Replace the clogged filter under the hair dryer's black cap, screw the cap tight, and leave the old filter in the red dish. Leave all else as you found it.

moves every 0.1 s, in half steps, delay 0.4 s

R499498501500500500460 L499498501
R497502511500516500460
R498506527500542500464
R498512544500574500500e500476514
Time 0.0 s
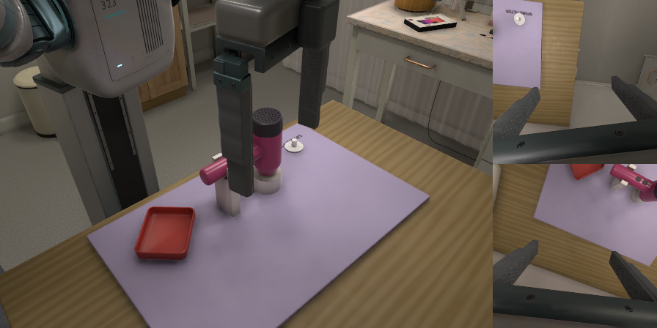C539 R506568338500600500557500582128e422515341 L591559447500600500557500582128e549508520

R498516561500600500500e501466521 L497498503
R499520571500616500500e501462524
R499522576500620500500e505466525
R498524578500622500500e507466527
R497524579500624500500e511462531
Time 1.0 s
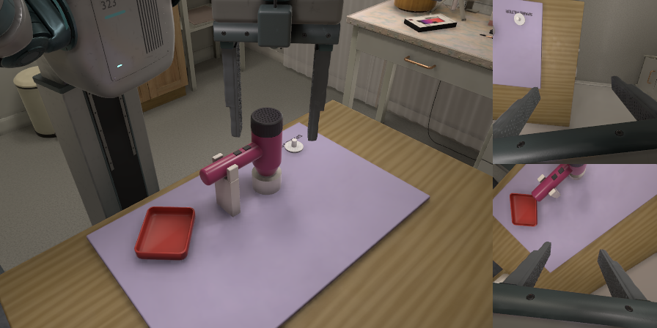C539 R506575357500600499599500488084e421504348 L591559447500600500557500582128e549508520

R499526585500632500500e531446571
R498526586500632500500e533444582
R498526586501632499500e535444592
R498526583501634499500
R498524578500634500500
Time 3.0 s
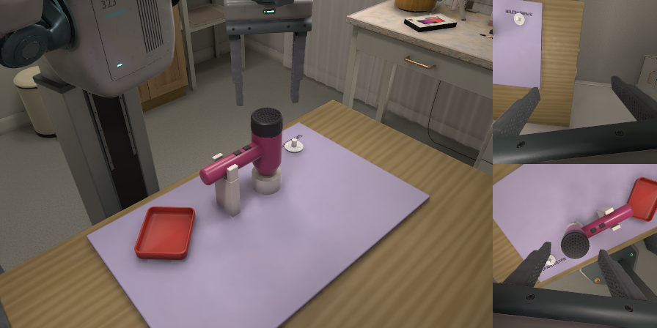C539 R506591405500600500400500494082e436474397 L591559447500600500557500582128e549508520

R497548497e530526479
R496538499e524522482
R497524500
hold
R497502500
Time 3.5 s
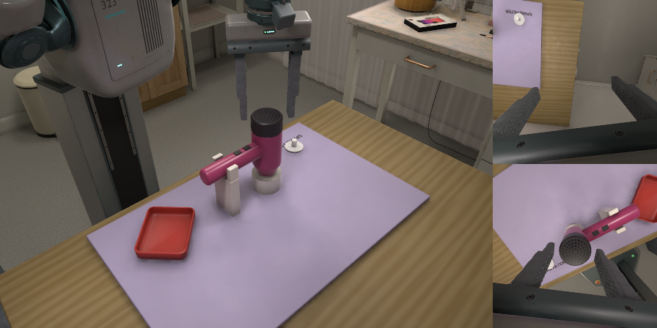C539 R506600404500600500400500494072e440477395 L591559447500600500557500582128e549508519

R497500500500500500460
R497498500500500500460
R497498500500500500460
R497498500500500500490
R497498500500500500490
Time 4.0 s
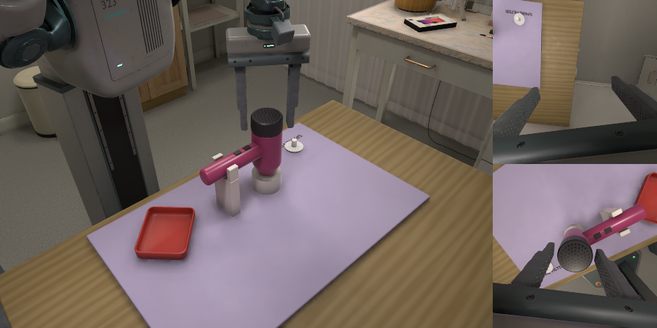C539 R506604404500600500400500494072e443480393 L591559447500600500557500582128e549508520

R497498500500500500490
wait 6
R496496499
R494496500
hold
hold
R494496500500476500500e500518460
R494496500500450500500e496538419
R494496500501412501500e493574367
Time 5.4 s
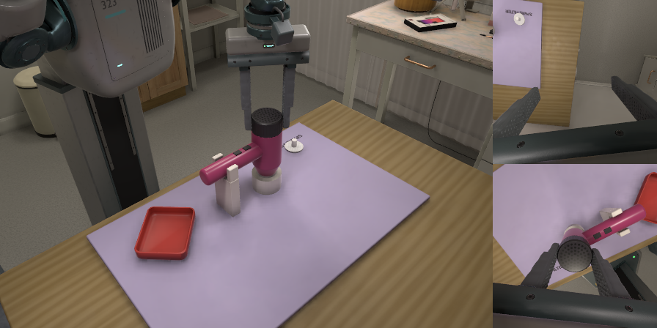C539 R506604404500600500400500494057e442480393 L591559447500600500557500582128e549508520

R496496499501384501500e494602346
R497496497503366503500
R499496496501362501500
R499496499501362501500
R497496500500360500500
